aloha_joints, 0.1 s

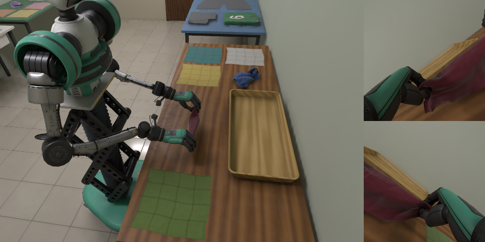R joints -1 31 -39 105 -45 -38 75, 470 -119 873, 55 4 -83, 83 7 55, 0, tips 17 47 121, 21 61 126, 4 60 124, -13 55 122, -27 56 110. L joints -15 11 -18 107 -37 -25 45, 464 129 874, 55 -3 -84, -83 6 -55, 0, tips 17 -46 122, 21 -61 126, 4 -59 125, -13 -53 122, -28 -56 109. Torso joints 380. Base. Camera 575 -858 1680, -14 74 -66, 99 15 -3
[-0.255, 0.196, -0.321, 1.863, -0.638, -0.428, 0.777, 0.00, 0.017, -0.046, 0.122, 0.021, -0.061, 0.126, 0.004, -0.059, 0.125, -0.013, -0.053, 0.122, -0.028, -0.056, 0.109, -0.025, 0.532, -0.677, 1.836, -0.781, -0.659, 1.309, 0.00, 0.017, 0.047, 0.121, 0.021, 0.061, 0.126, 0.004, 0.060, 0.124, -0.013, 0.055, 0.122, -0.027, 0.056, 0.110, 0.380, 0.000, 0.000, 0.000]

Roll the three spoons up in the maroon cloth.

[-0.248, 0.176, -0.309, 1.838, -0.717, -0.375, 0.840, 0.00, 0.019, -0.067, 0.110, 0.020, -0.042, 0.119, 0.004, -0.050, 0.121, -0.013, -0.054, 0.122, -0.028, -0.056, 0.109, -0.026, 0.511, -0.660, 1.810, -0.860, -0.623, 1.362, 0.00, 0.019, 0.065, 0.111, 0.021, 0.043, 0.119, 0.005, 0.053, 0.121, -0.013, 0.055, 0.122, -0.027, 0.056, 0.110, 0.380, 0.000, 0.000, 0.000]
